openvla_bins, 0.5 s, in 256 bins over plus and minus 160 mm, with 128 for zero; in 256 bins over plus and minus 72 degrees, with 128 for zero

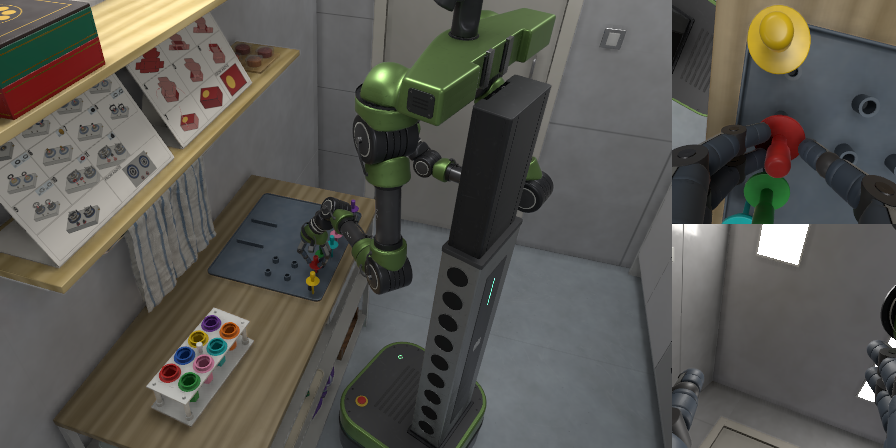R 214 -402 1720, -14 -84 -52, 76 25 -60, 126, tips 0 -75 146, 12 74 147, -12 74 147. L -72 123 1859, -1 78 63, -98 -13 15, 22, tips 0 20 146, 12 -19 147, -12 -19 146. Base. Camera 2122, 1 -78 -63

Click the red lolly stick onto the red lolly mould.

128 128 128 128 128 128 255 128 128 128 128 128 128 128 128 128 128 128 128 128 128 128 9 128 120 129 128 135 129 128 135 129 128 128 128
